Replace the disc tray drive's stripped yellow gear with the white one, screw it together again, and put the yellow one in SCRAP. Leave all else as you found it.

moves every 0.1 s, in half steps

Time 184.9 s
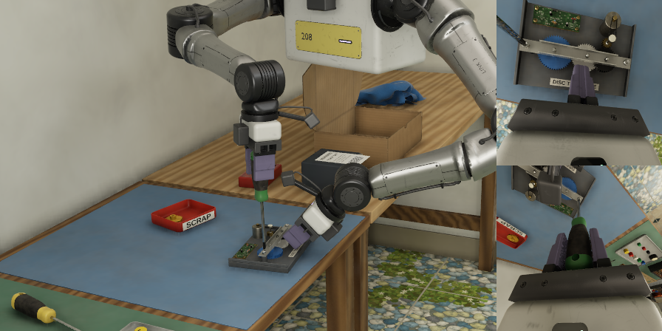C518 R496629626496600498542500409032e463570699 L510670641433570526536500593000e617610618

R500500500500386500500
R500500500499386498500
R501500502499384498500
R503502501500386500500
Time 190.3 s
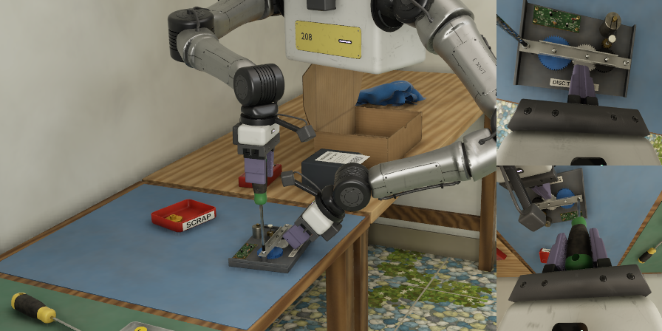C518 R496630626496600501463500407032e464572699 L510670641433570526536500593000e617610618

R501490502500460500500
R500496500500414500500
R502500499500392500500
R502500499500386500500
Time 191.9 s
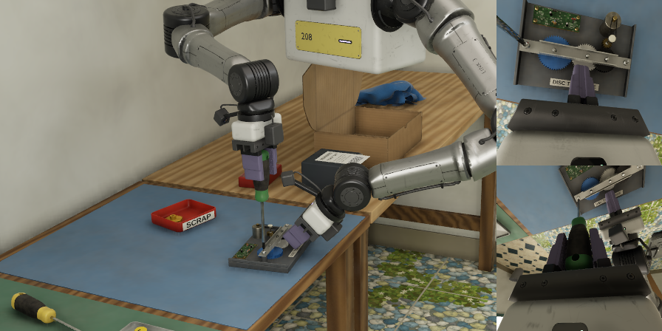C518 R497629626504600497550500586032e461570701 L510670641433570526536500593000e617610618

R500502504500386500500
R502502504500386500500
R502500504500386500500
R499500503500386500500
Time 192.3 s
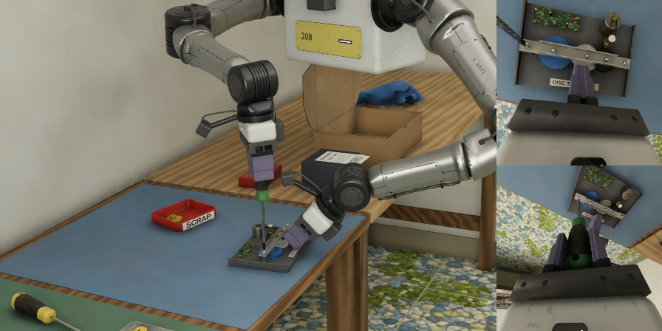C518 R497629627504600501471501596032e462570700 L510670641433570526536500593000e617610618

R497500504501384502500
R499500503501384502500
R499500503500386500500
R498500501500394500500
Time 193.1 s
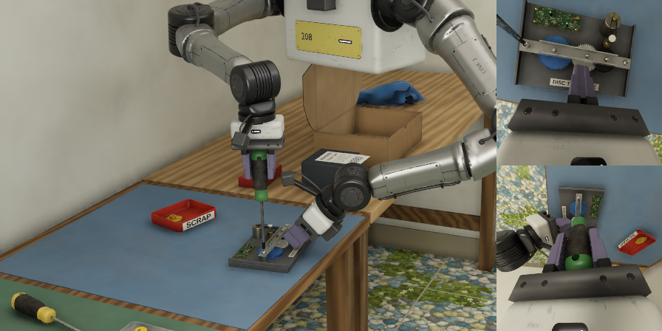C518 R496629627501600504401500513032e464569699 L510670641433570526536500593000e617610618

R501500502
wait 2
R502502504
R502508504
R501514502500506500500
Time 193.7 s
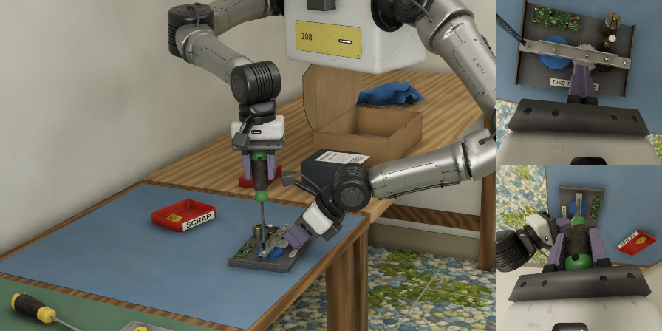C518 R497629627501600504401500513032e463570699 L510670641433570526536500593000e617610618

R501512502500544500500
R503508501502588499500
R503506501502610499500
R503504501500614500500
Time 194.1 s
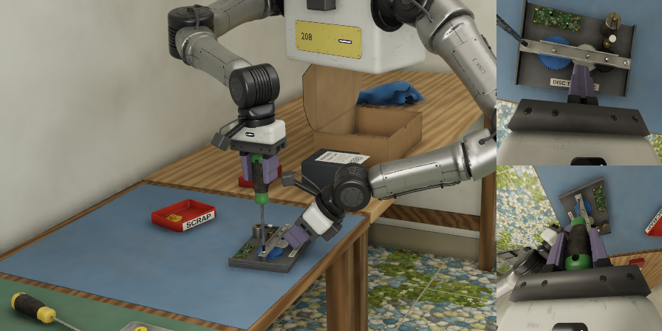C518 R497630627503600503421500561032e463571699 L510670641433570526536500593000e617610618

R504504503500614500500
R503506501500616500500
R501504502502616499500
R501504502502616499500
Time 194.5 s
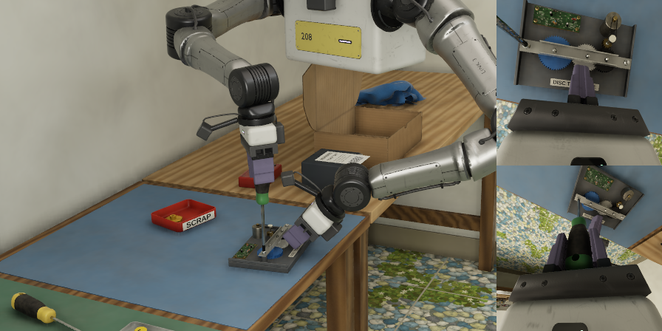C518 R497630626504600500491500600032e462571700 L510670641433570526536500593000e617610618

R501504502500616500500
R501504502500614500500
R498504501502616499500
R498506501502616499500
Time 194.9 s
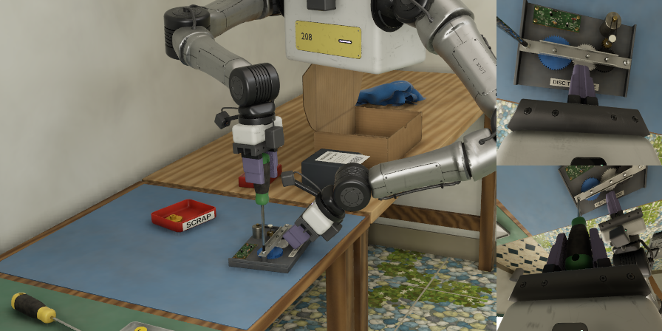C518 R497630626503600497568501574032e461571700 L510670641433570526536500593000e617610618

R499506503502616499500
R499506503500614500500
R500506504500614500500
R500506504500616500500
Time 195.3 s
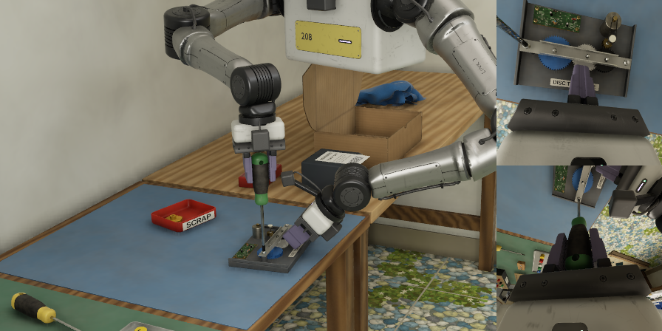C518 R496630626500600495600500499032e461571700 L510670641433570526536500593000e617610618

R499506503502616499500
R499506503502614499500
R500506504500616500500
R501506506500614500500
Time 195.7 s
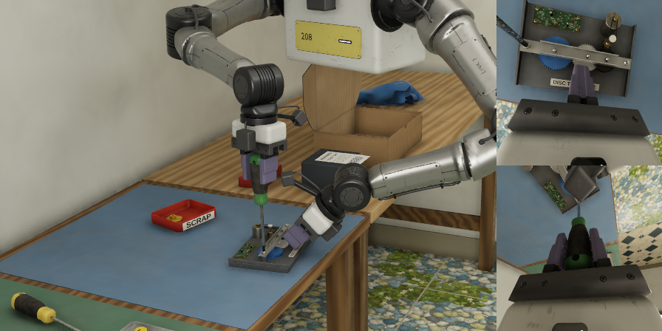C518 R496630626496600497567500426032e462571700 L510670641433570526536500593000e617610618

R500506504499616498500
R500506504501614497500
R503506505500616500500
R503504505500608500500
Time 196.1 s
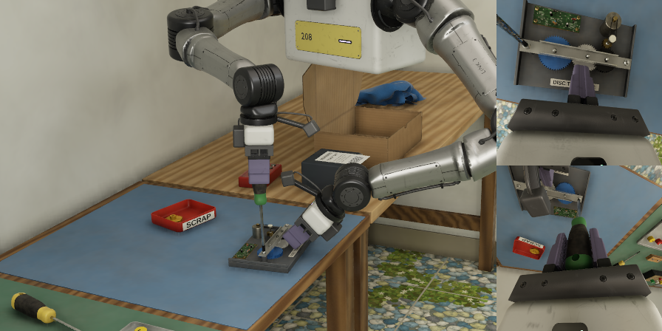C518 R496630626496600500490500400032e463572699 L510670641433570526536500593000e617610618

R502498504500568500500
R501490502501520497500
R503490501500460500500
R500494500500412500500
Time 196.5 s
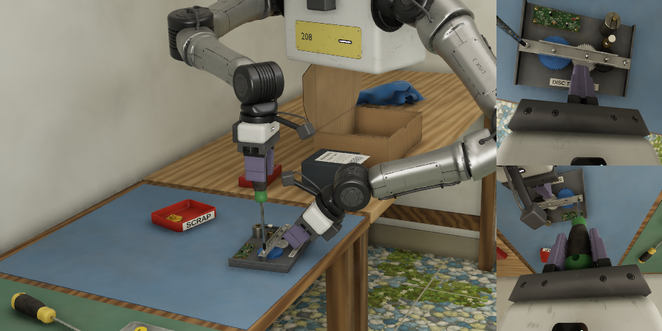C518 R496629626496600501473500404032e463571699 L510670641433570526536500593000e617610618

R500500500500390500500
R500500500500386500500
R502500499500386500500
R502500499500386500500
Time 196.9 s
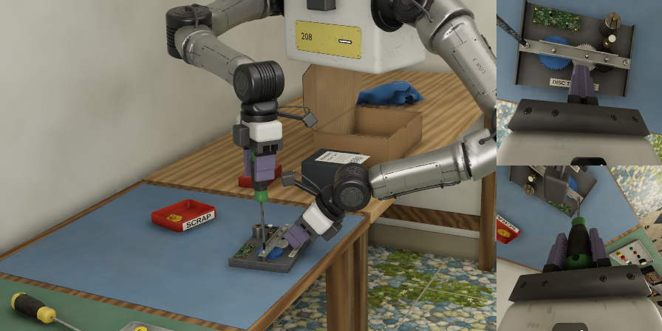C518 R496629626497600498551500414032e462570700 L510670641433570526536500593000e617610618

R502500499500386500500
R503500501500386500500
R503500501500386500500
R503500501500386500500
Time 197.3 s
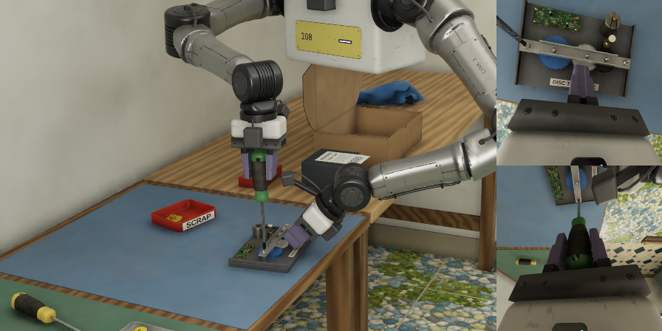C518 R497629626499600496598500480032e461570700 L510670641433570526536500593000e617610618

R503500501500386500500
R504500503500386500500
R502502504500386500500
R502502504500386500500
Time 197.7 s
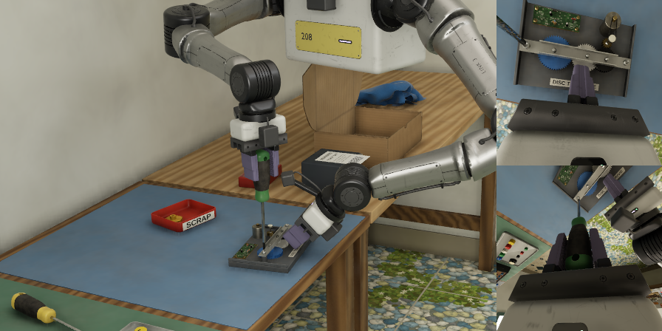C518 R497629626502600496581500559032e461570701 L510670641433570526536500593000e617610618

R502500504500386500500
R502500504500386500500
R502500504500384500500
R502500504500386500500
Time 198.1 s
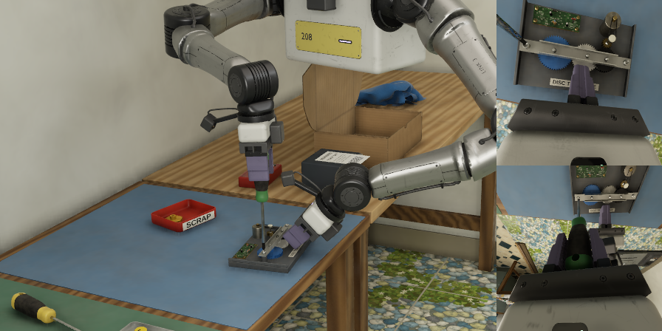C518 R497629626504600499511500599032e461570700 L510670641433570526536500593000e617610618

R502500504500386500500
R499500503500386500500
R497500504500386500500
R497500504501386502500
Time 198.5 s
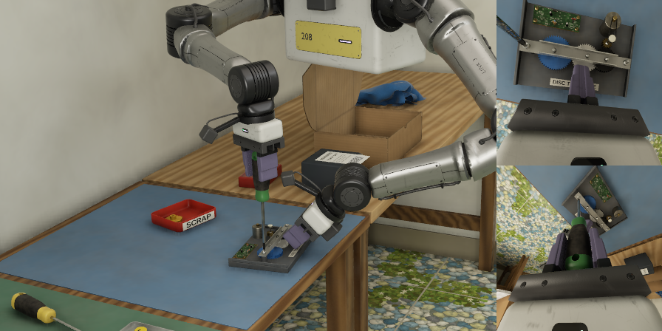C518 R497629627504600502434501575032e462570700 L510670641433570526536500593000e617610618

R499500503501386502500
R499500503500392500500
R499500503500430500500
hold
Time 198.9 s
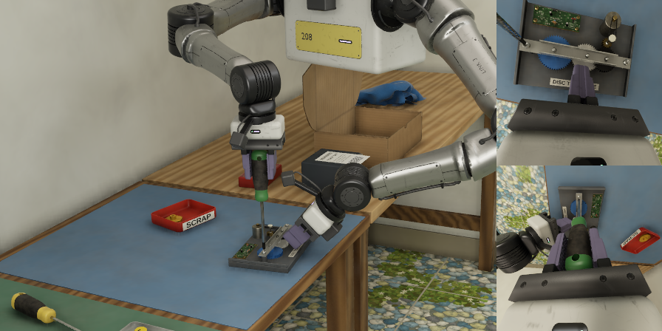C518 R497629627501600504401500515032e463569699 L510670641433570526536500593000e617610618

hold
hold
R503508501
R503516501500506500500
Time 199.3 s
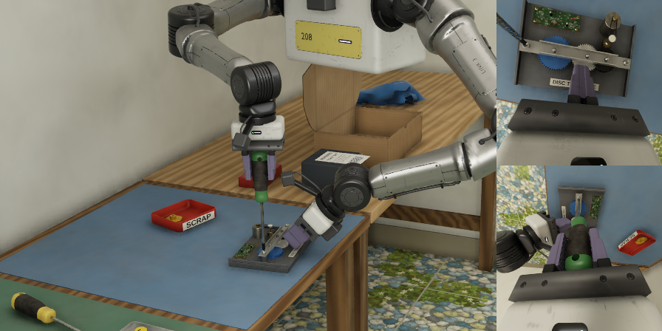C518 R497630627500600504401500514032e464570699 L510670641433570526536500593000e617610618

R503514501500546500500
R503506501502588499500
R503506501499610498500
R503504501500614500500
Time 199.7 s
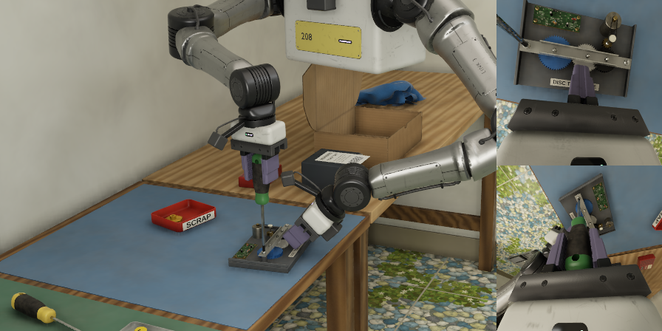C518 R497631627503600503427500569032e463571699 L510670641433570526536500593000e617610618

R503504501500616500500
R503504501500616500500
R501504502500616500500
R500504500499614498500
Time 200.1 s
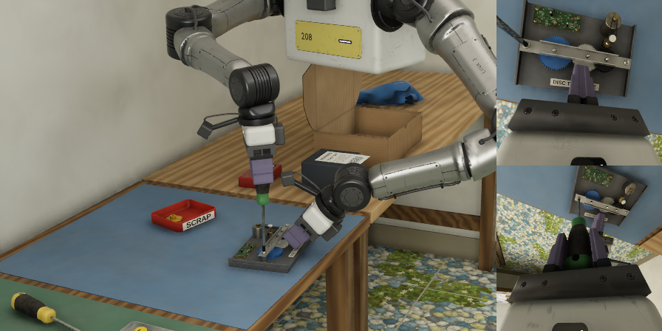C518 R497631626504600499502500600032e462571700 L510670641433570526536500593000e617610618

R500504500499616498500
R500504500502614499500
R500504500502616499500
R499504503500616500500
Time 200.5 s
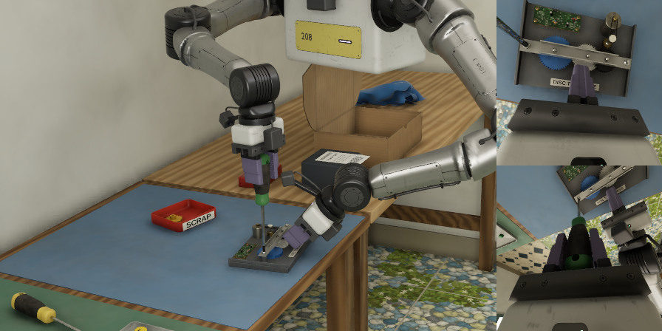C518 R497631626502600497575500566032e462571700 L510670641433570526536500593000e617610618

R499504503500616500500
R499504503501616497500
R499504503502616499500
R500504504500616500500e501510502
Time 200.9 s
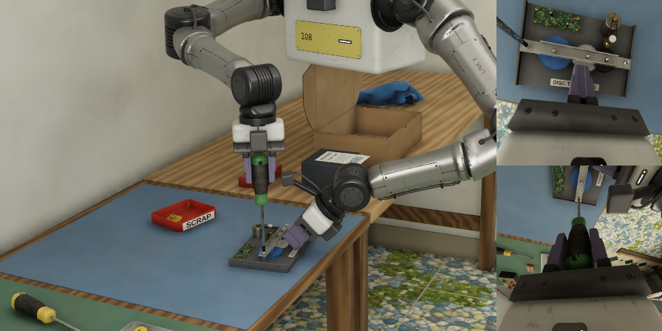C518 R496631625499600496599501489032e462571700 L510670641433570526536500593000e617610618

R500504504500616500500
R498504505501616497500
R497504504501614497500
R500504504501616497500
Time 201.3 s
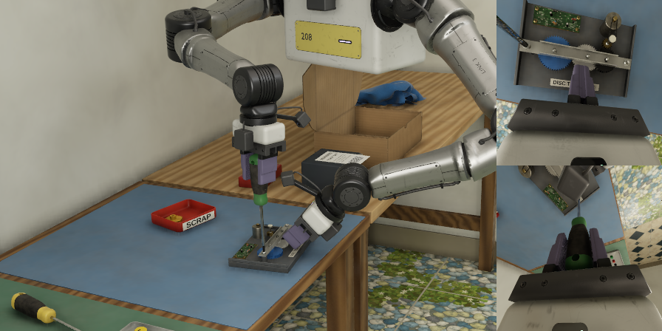C518 R496631626496600497559500419032e462572700 L510670641433570526536500593000e617610618

R503504505500614500500
R503504505500614500500
R501504506501616497500
R500504504501610497500
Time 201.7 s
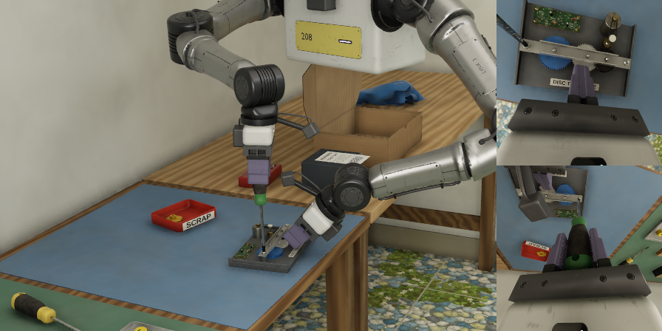C518 R496631626496600501480500402032e463573700 L510670641433570526536500593000e617610618

R502496504500570500500
R504490503500520500500
R501490502500458500500
R500496500500412500500
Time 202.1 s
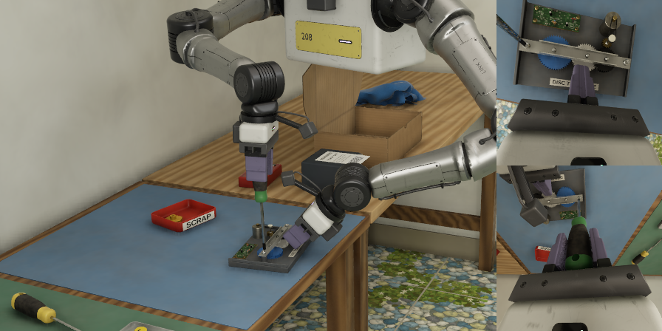C518 R496629627496600501482500402032e463573700 L510670641433570526536500593000e617610618

R499500498500390500500
R502500499500386500500
R502500499500388500500
R502500499500388500500
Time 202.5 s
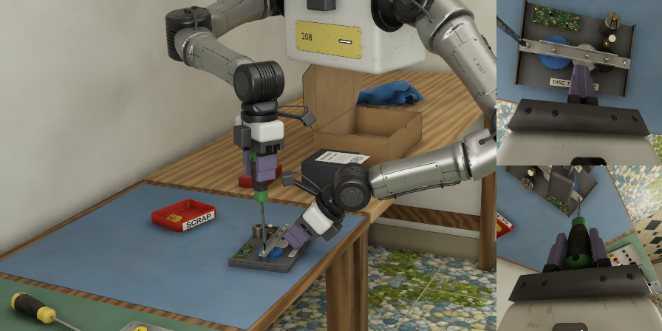C518 R496629626497600497559500420032e462571700 L510670641433570526536500593000e617610618

R502500499500386500500
R503500501500386500500
R503500501500386500500
R503500501500386500500
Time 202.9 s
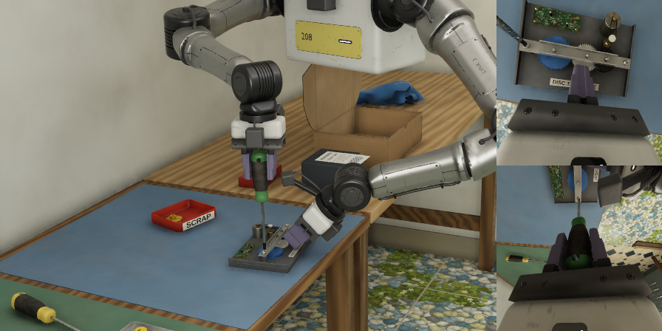C518 R497629626500600496599500490032e461571700 L510670641433570526536500593000e617610618

R503500501500386500500
R503500501500386500500
R504500503500386500500
R504500503500386500500
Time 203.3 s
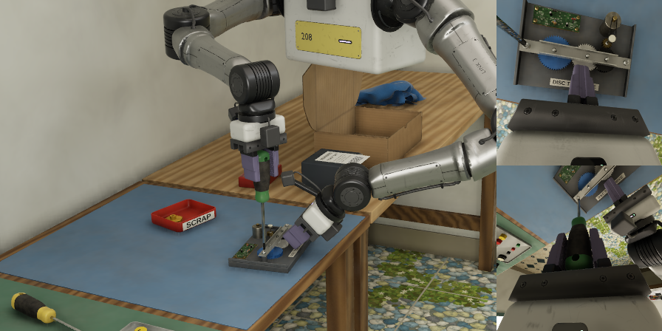C518 R497629626503600497575500567032e461571701 L510670641433570526536500593000e617610618

R502500504500386500500
R502500504500386500500
R502500504500386500500
R502500504500384500500
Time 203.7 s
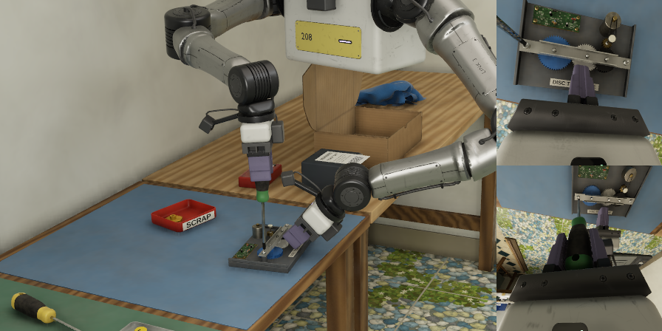C518 R497629626504600500501500600032e462571700 L510670641433570526536500593000e617610618

R500500504500384500500
R500500504500386500500
R497500504500386500500
R499500503500384500500
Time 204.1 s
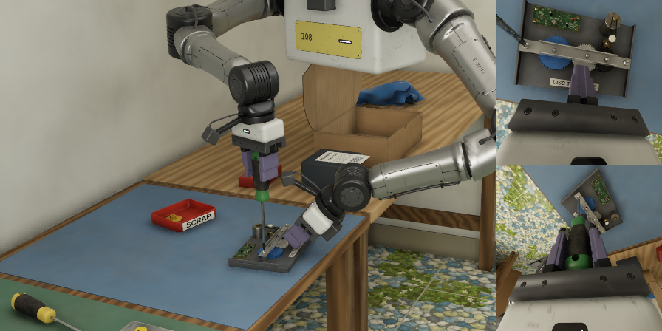C518 R497629627503600503426500568032e463570700 L510670641433570526536500593000e617610618

R499500503500386500500
R499500503500394500500
R499502503500432500500
R501502502500474500500
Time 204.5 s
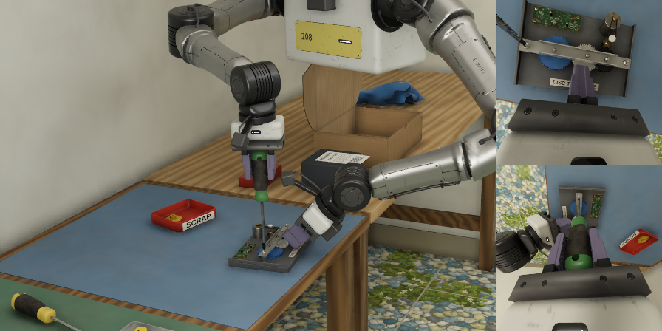C518 R497629627501600504401500514032e463570699 L510670641433570526536500593000e617610618

hold
hold
R499500503
hold
R498508501
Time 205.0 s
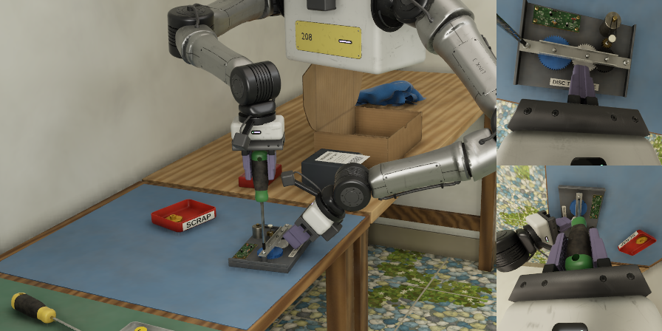C518 R497629627501600504401500513032e463570699 L510670641433570526536500593000e617610618

R500514500500506500500
R503512501500546500500
R504506503500588500500
R503504501500610500500
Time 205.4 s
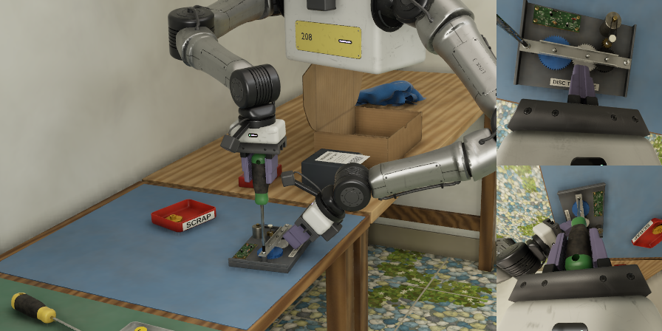C518 R497631627502600503410500543032e463571699 L510670641433570526536500593000e617610618

R503504501500614500500
R503504501500616500500
R502504499500616500500
R502504499500616500500
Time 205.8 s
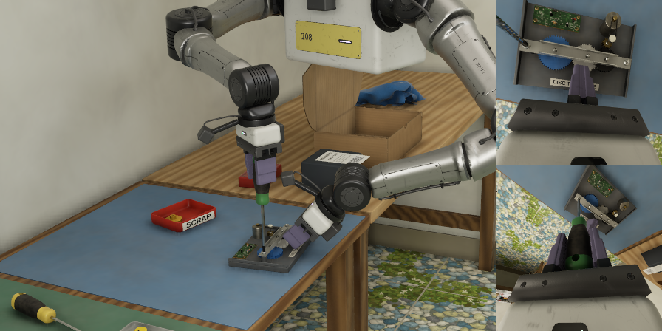C518 R497631626504600501470500596032e462571700 L510670641433570526536500593000e617610618

R500504500500616500500
R500504500500616500500
R500504500500616500500
R500504500500616500500
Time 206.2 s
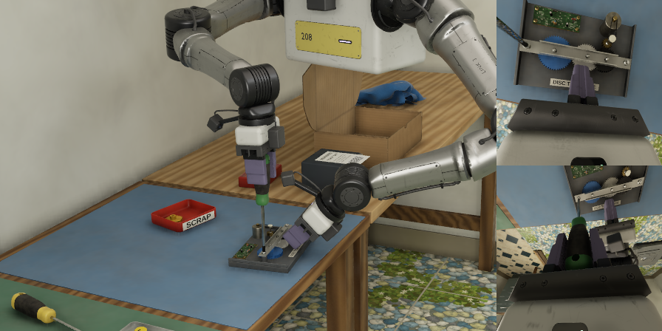C518 R497631626503600498551501586032e462572700 L510670641433570526536500593000e617610618

R498504501499616498500
R498504501499616498500
R498504501500616500500
R499504503500616500500
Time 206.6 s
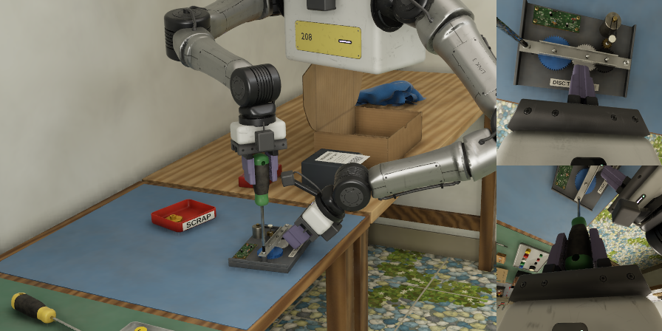C518 R497631625500600496598501520032e462571700 L510670641433570526536500593000e617610618

R499504503500614500500
R497504504499616498500
R497504504499614498500
R498504505499616498500
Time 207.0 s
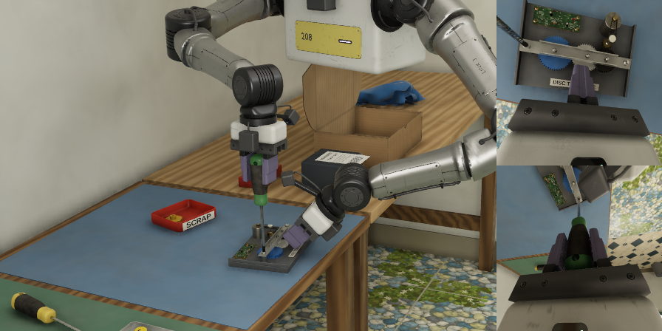C518 R496631626497600496581500441032e462572700 L510670641433570526536500593000e617610618

R500504504500616500500
R500504504502616499500
R500504504502616499500
R503504505500614500500
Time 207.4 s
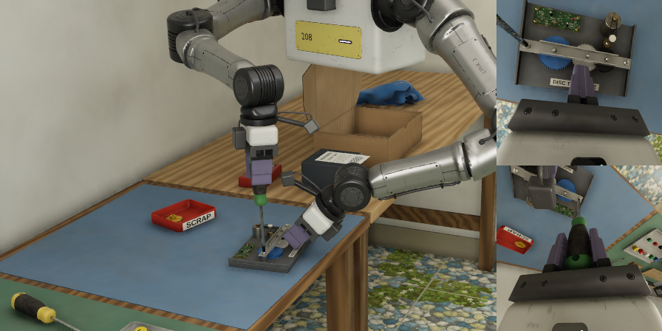C518 R496631626496600500510500401032e463573700 L510670641433570526536500593000e617610618

R504504507500606500500
R503496505500570500500e501512502
R502490504501520497500
R501490502502460499500
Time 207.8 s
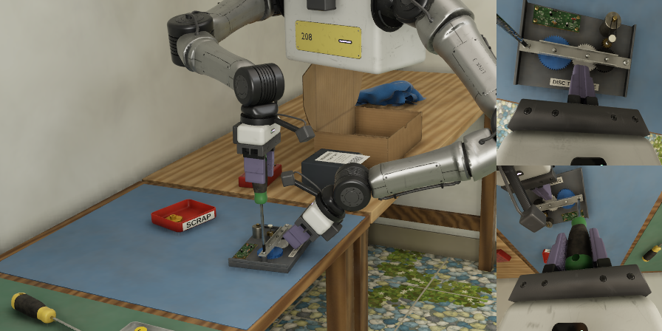C518 R496630627496600502463500407032e463574700 L510670641433570526536500593000e617610618

R499496498500412500500
R501500497500390500500
R501500497500386500500
R502500499500386500500
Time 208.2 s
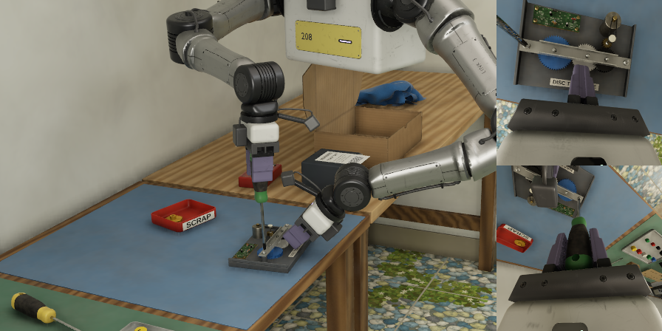C518 R496629626496600499533500405032e463573700 L510670641433570526536500593000e617610618

R502500499500388500500
R502500499500386500500
R502500499500386500500
R503500501499386498500
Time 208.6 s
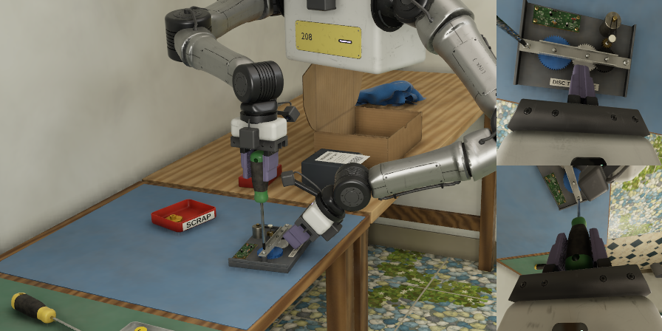C518 R496629626498600496591500460032e462572700 L510670641433570526536500593000e617610618

R503500501499384498500
R503500501500386500500
R504502503500386500500
R504502503500386500500
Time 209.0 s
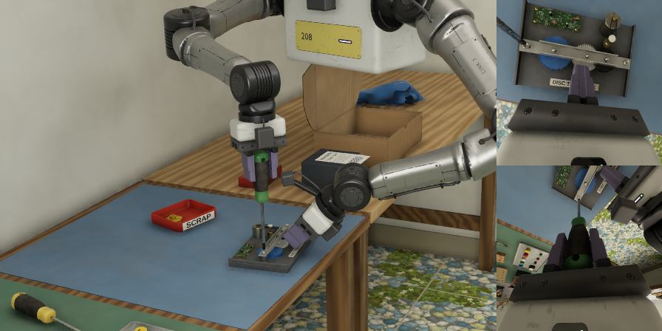C518 R497629626502600496591500540032e461571701 L510670641433570526536500593000e617610618

R502500504500386500500
R502500504500386500500
R502500504500386500500
R502500504500386500500
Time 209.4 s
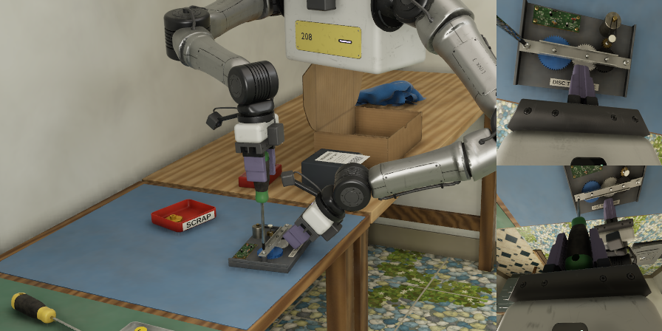C518 R497629626504600499532500595032e462571700 L510670641433570526536500593000e617610618

R502500504500386500500
R500500504500386500500
R498500505500384500500
R498500505500386500500
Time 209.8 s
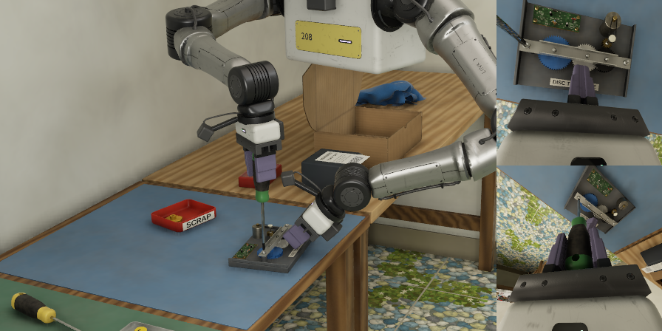C518 R497629627504600502451500587032e462571700 L510670641433570526536500593000e617610618

R499500503500386500500
R499500503500386500500
R499500503500394500500
R499500503500432500500
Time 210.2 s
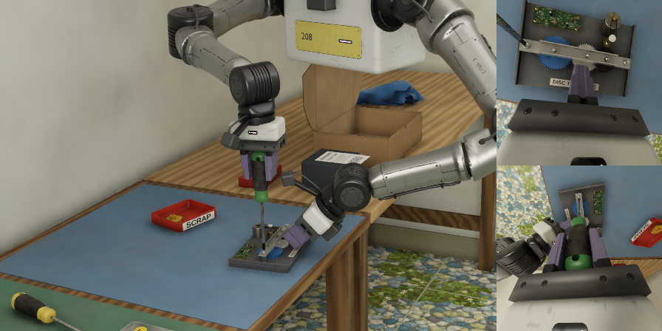C518 R497629627501600504403500525032e463570699 L510670641433570526536500593000e617610618

hold
R500500500500496500500
hold
R501500502
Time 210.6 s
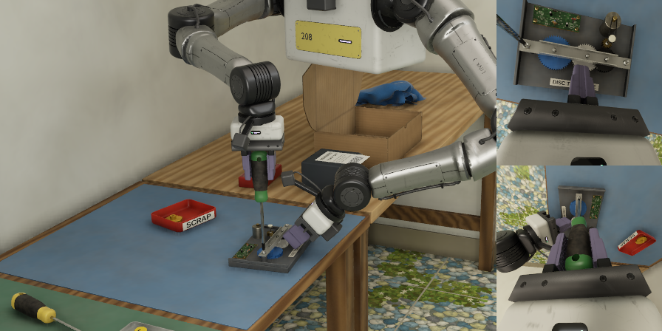C518 R497629627501600504401500513032e464570699 L510670641433570526536500593000e617610618

hold
R502508504
R502514504500506500500
R501512502500542500500
R503506501500580500500
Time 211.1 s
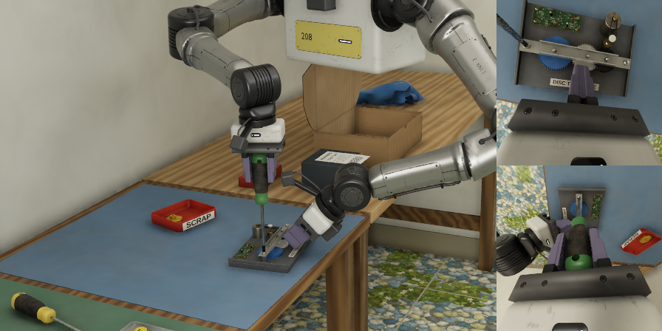C518 R497631627501600504403500525032e463571699 L510670641433570526536500593000e617610618

R503504501500602500500
R503504501500606500500
R503504501500606500500
R503504501500606500500
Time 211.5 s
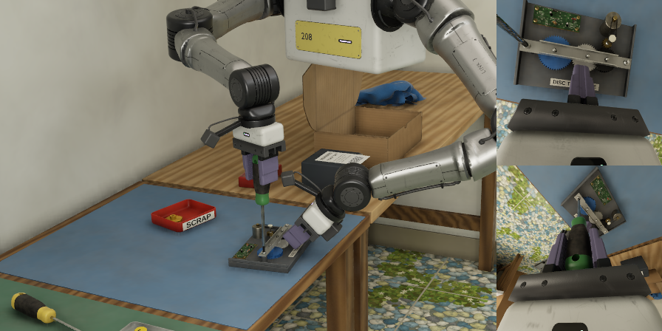C518 R497631627504600502446500584032e463572700 L510670641433570526536500593000e617610618

R502504499502606499500
R502504499502606499500
R503504501500606500500
R501504502500600500500
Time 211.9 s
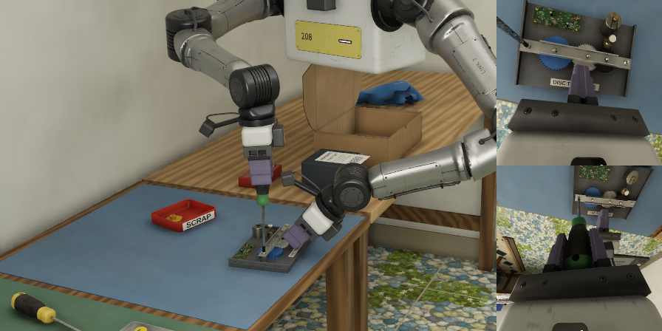C518 R497631626504600499518501598032e462572700 L510670641433570526536500593000e617610618

R501504502501566497500
hold
hold
R502504504502502499500
